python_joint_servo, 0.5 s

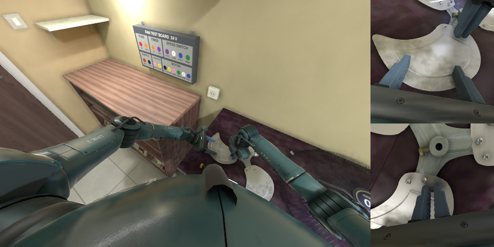R joints 33 25 -50 79 -140 86 101, 465 -178 769, 1 0 -100, -90 -43 -1, 8. L joints 58 9 -110 46 -9 29 -111, 503 -67 767, 12 -82 -55, -99 -14 0, 72. Torso joints 469. Base. Head 11 49. Camera 102 16 1394, 65 13 -75, 20 -98 0
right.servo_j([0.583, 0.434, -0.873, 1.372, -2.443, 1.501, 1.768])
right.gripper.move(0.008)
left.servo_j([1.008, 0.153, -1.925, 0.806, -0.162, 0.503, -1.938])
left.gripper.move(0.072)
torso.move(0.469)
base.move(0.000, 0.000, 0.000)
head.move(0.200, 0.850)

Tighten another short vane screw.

right.servo_j([0.479, 0.322, -0.647, 1.353, -2.611, 1.581, 2.622])
right.gripper.move(0.005)
left.servo_j([0.991, 0.123, -1.954, 0.750, -0.174, 0.509, -1.924])
left.gripper.move(0.073)
torso.move(0.468)
head.move(0.201, 0.847)
